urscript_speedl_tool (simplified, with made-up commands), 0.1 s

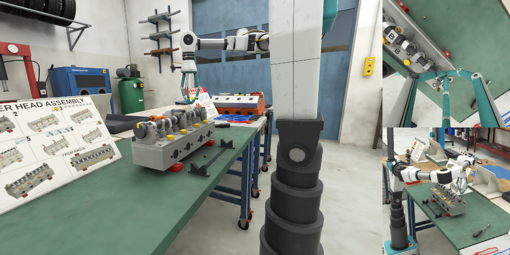R -11 92 964, -1 100 0, 22 0 98, 5, tips 0 -9 199, 8 4 199, -9 5 199. Base. Camera 1083, -1 23 97, 100 4 0

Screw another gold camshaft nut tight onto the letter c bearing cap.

speedl(in_tool([-0.057, 0.049, -0.033, 0.01, 0.02, -0.40]), a=5)
rq_move(255)
set_thumb([0.000, 0.000, 0.000])
set_index([0.000, 0.000, 0.000])
set_middle([0.000, 0.000, 0.000])
set_base([0.000, 0.000, 0.00])
